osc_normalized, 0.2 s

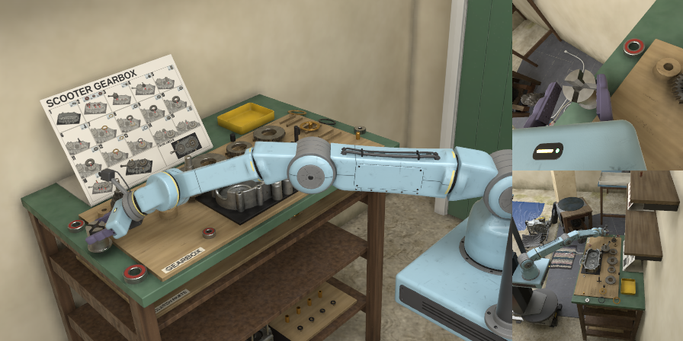R 735 594 64, 64 64 -43, 71 -71 -1, 58. Camera -407 1078 847, 66 -56 -50, -68 -73 -8

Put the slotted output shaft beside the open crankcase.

[0.000, 0.000, 0.000, 0.000, 0.000, 0.000, 0.00]
